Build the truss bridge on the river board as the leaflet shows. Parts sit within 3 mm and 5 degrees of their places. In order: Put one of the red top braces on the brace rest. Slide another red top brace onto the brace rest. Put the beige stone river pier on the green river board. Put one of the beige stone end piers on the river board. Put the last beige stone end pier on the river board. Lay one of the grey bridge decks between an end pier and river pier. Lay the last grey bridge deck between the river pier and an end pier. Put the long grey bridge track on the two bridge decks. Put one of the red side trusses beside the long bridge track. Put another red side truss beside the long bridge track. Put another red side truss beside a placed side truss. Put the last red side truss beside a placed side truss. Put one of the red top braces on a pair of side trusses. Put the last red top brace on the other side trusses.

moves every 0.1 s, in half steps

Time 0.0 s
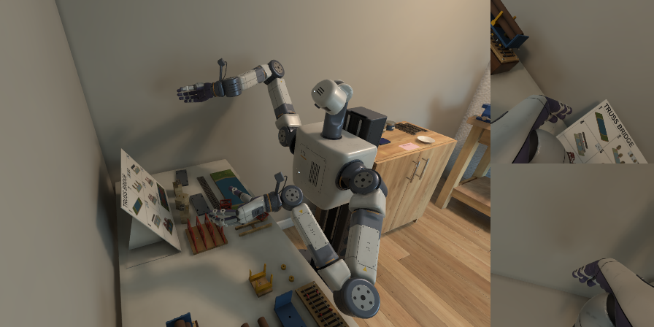C530 R433572523406502465468534588096t515488623i521606624m504606625r487607622l472604602e535565581 L483632412413505550548479585096t515512623i521394624m504394625r487393622l472396602e576666352

hold
R500498500 L500496500
R500488500e500488500 L500488500e500488500
R500476500e500476500 L500478500e500476500
R500466500e500464500 L500466500e503464501
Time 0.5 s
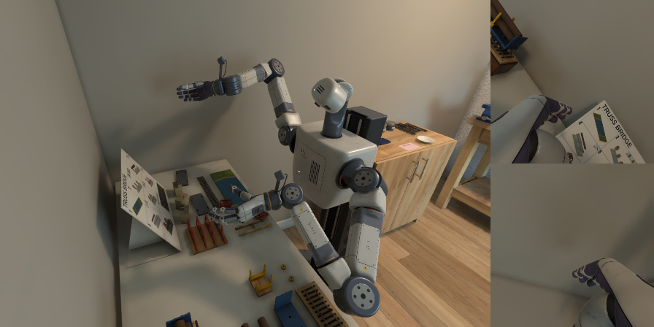C530 R433570523406502465468534588096t515488623i521606624m504606625r487607622l472604602e535562581 L482629412413505550548479585096t515512623i521394624m504394625r487393622l472396602e576664352

R500458500e500458500 L500458500e500458500
R500448500e502454499 L500446500e496452500
R500444500e503452498 L500444500e493450500
R500448500e502454499 L500448500e496452500
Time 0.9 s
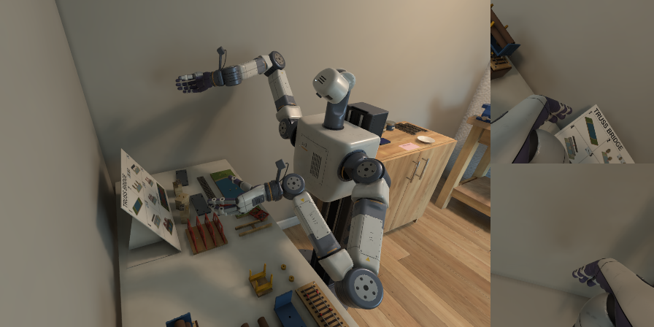C530 R433560523406502465468534588096t515488623i521606624m504606625r487607622l472604602e535553580 L482619412413505550548479585096t515512623i521394624m504394625r487393622l472396602e575655352

R500454500e500456500 L500456500e500456500
R500456500e500456500 L500456500e500456500
R500458500e500456500 L500460500e503458501
R500456500e500456500 L500458500e502456499
